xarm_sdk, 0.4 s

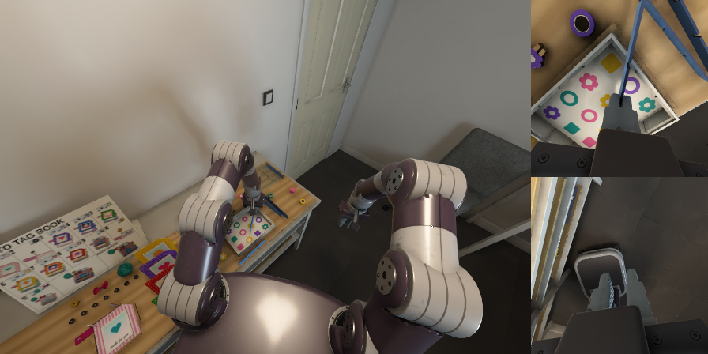R 443 -230 1021, 0 0 -100, 0 -100 0, 20. L 476 174 926, 1 0 -100, 6 -100 0, 2. Base. Camera 21 17 1711, 65 14 -74, 21 -98 0
right.set_servo_cartesian([442.5, -229.9, 1021.2, -179.7, -0.2, 0.0])
right.set_gripper_position(180)
left.set_servo_cartesian([476.3, 174.2, 926.4, -179.9, -0.6, 3.6])
left.set_gripper_position(21)
base.move(0.0, 0.0, 0.0)

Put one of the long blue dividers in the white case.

right.set_servo_cartesian([442.5, -230.2, 1021.2, -179.8, -0.2, 0.0])
left.set_servo_cartesian([454.1, 194.1, 922.9, -179.8, -0.4, -13.7])
left.set_gripper_position(0)
